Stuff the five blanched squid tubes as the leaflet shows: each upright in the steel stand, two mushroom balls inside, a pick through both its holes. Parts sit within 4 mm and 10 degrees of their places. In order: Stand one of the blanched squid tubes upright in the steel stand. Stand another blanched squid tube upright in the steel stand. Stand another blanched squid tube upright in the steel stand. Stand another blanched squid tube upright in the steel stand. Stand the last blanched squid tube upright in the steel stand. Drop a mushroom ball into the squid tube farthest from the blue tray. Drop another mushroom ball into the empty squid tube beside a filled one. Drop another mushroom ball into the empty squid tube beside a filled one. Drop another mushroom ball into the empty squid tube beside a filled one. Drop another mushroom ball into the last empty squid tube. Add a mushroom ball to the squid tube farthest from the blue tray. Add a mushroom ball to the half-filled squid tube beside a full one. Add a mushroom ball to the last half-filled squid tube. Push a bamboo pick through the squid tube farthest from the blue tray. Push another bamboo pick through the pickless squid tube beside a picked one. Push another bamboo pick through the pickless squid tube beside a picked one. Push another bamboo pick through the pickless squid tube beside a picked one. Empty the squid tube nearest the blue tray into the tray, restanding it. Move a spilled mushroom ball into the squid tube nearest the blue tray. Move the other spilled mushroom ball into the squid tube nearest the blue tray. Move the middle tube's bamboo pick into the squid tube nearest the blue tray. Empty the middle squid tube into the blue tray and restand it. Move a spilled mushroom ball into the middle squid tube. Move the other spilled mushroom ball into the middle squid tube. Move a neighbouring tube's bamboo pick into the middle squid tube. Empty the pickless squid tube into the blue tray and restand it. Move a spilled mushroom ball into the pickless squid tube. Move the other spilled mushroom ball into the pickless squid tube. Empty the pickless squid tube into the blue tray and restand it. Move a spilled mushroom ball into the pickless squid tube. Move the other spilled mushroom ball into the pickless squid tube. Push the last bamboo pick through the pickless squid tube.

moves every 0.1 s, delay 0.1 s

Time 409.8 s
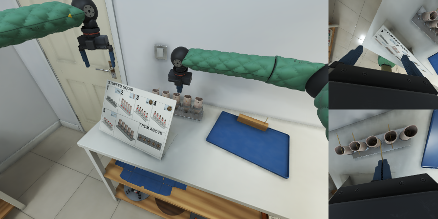C539 R524609419507596528593504465001e630554345 L426570412500600500600500500110e342531318

R529502477509504502500
R528506476512504502500
R527509475514504501500
R523512477515504501500
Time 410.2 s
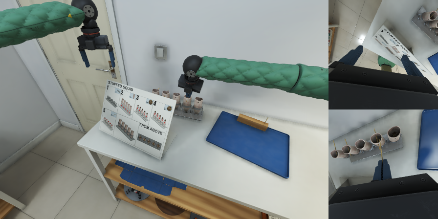C539 R535611410506591542591512461001e644556335 L426570412500600500600500500110e342531318

R520514480516503501500e521512481
R514518484517502500500
R510521486519502499500
R505522490518502498500
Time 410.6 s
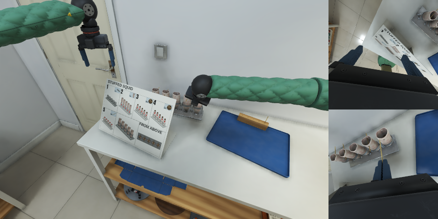C539 R542617403508578562589522461001e655559326 L426568412500600500600500500110e342531319

R503524492518501497500
R501522495517500496500
R500519498514500496500
R500515501510500497500
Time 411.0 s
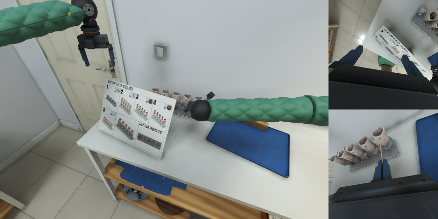C539 R543626401511562577590527465001e656569324 L426568412500600500600500500110e342531318

R500511502507500498500
R502506502
R502502503
R502499503
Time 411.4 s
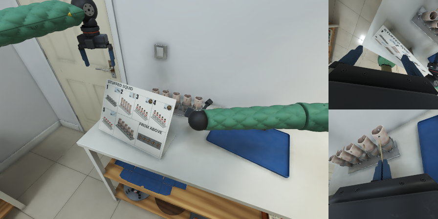C539 R543631402513553584591528468001e655574325 L426568412500600500600500500110e342531318

R502498502
hold
hold
hold
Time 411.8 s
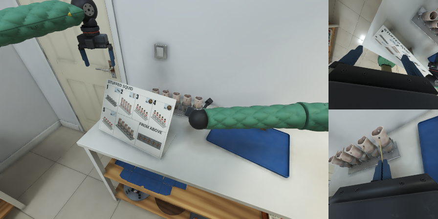C539 R544631403513553584591528468001e655573324 L426568412500600500600500500110e342531318

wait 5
R500499500
R500499501500501500500
R500499501
R501499501500501500500
R501499502
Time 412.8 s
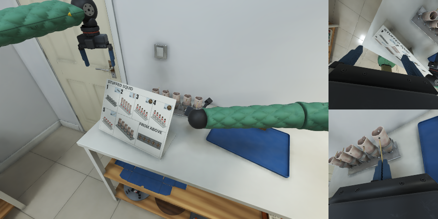C539 R543631404514553583590528467001e655573325 L426568412500600500600500500110e342531318

R501498502
R501498502
R502498501
R501499500
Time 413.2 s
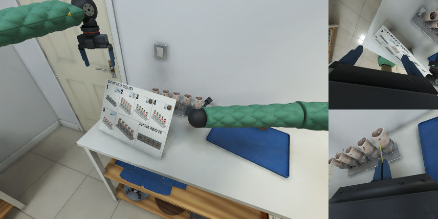C539 R544631405514553583590528467001e654573325 L426568412500600500600500500110e342531318

hold
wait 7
R502498502
R503498504
R504499507
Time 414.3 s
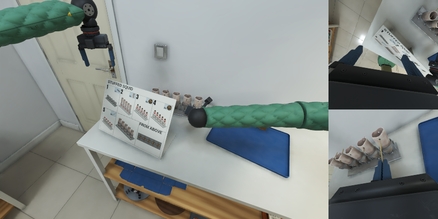C539 R544631406514553583590528467001e654573325 L426568412500600500600500500110e342531318

R504499508e497497503
R505499509
R504498508
R504499508
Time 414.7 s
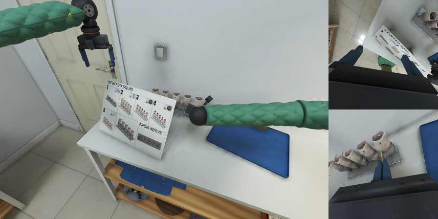C539 R546632409514553583590528467001e654573325 L426569412500600500600500500110e342531318

R504498508
R504499507
R504499507
R504498508
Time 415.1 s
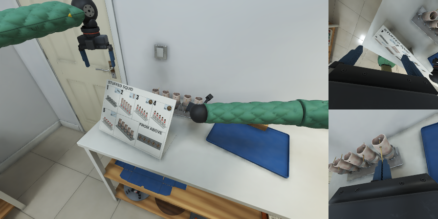C539 R547632413514553583590528467001e655572325 L426569412500600500600500500110e342531318

R504498508
R504499508
R504499508
R503499508
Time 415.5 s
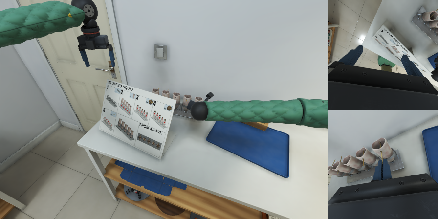C539 R548632417514554583590528467001e655572325 L426569412500600500600500500110e342531318

R503498506
R502498503
R502498501501500500512
hold
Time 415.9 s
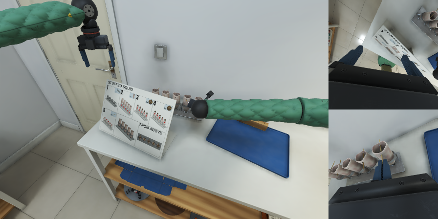C539 R549632420514554583590528467001e655572325 L426569412500600500600500500110e342531318

hold
hold
R500499499
hold
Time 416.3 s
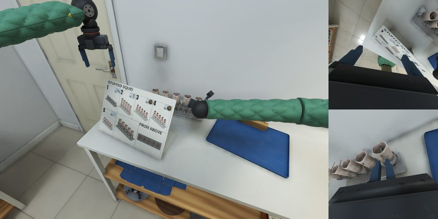C539 R550632420514553584590528467013e655572325 L426569412500600500600500500110e342531318

hold
hold
hold
hold
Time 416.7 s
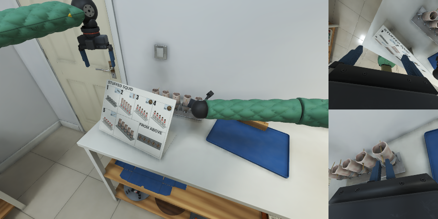C539 R550632420514553584590528467013e655572325 L426569412500600500600500500110e342531318

hold
hold
R499493489
R496486481499500500507
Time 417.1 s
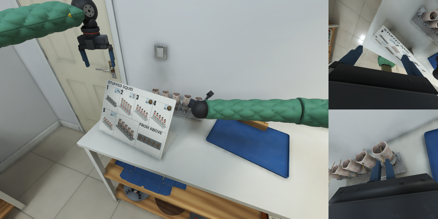C539 R550632420514553584590528467013e655572325 L426569412500600500600500500110e342531318

R491476485498500499500
R486470496497500497518e487482515
R480468511494499495500e476478524
R475471523491499493511
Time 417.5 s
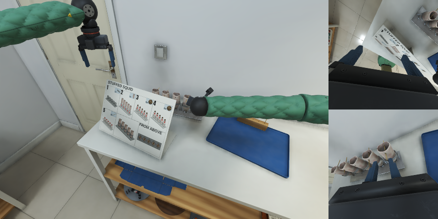C539 R547625415515554583591526467030e653568327 L426569412500600500600500500110e341531318

R471477530489499492500
R470484532489499492511
R469493533490499492500
R469502532491499493500
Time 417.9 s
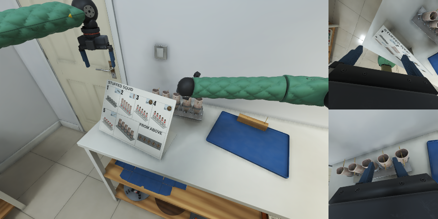C539 R535615427520564574593510466053e639559339 L426570412500600500600500500110e342531318

R473511525494499496500
R477516517497500498500
R485515508
R491508503501500500503
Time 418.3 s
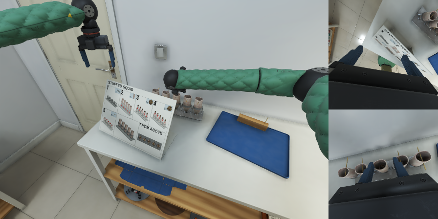C539 R523619438525570567594500466053e623559349 L426570412500600500600500500110e342531318

R497503500e491505504
Re493503503
hold
hold
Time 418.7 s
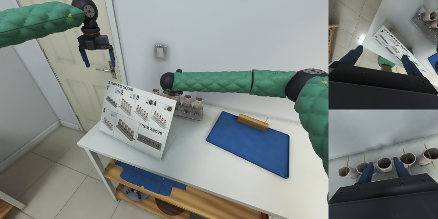C539 R520622439525569568594500466056e620561350 L426570412500600500600500500110e342531318

hold
hold
hold
hold
hold
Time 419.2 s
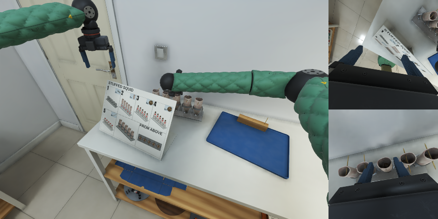C539 R520623439525569568594500466056e620561350 L426570412500600500600500500110e342532318

hold
R501499499
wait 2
R502505500
R502512501
R502515501
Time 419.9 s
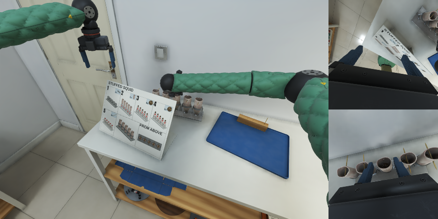C539 R520625440525569568594500466056e620562350 L426570412500600500600500500110e342532318

R502514501
R502513501
R501513500
R501511500
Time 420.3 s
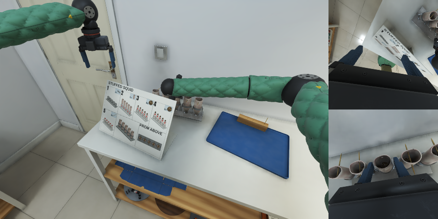C539 R521631441525569568594500466056e619565350 L426570412500600500600500500110e342532318

R501509500
R501505500
R501502499
hold
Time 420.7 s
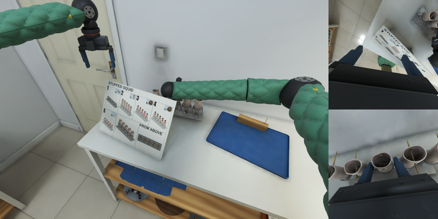C539 R521635441525569568594500466056e619568350 L426570412500600500600500500110e342532318

R501499498500500500486
hold
hold
hold
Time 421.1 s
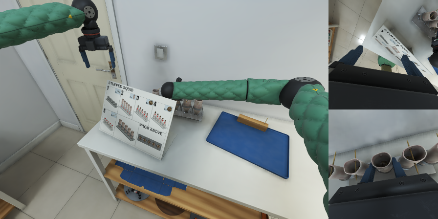C539 R521635441525569568594500466046e619568350 L426570412500600500600500500110e342532318

hold
hold
hold
hold
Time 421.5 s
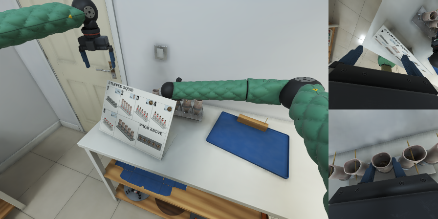C539 R521635441525569568594500466045e619568350 L426570412500600500600500500110e342532318

hold
hold
hold
hold
hold
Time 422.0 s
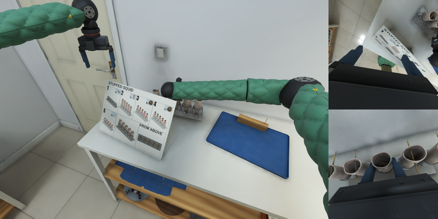C539 R521635441525569568594500466045e619568350 L426570412500600500600500500110e342532318

hold
hold
hold
hold
hold
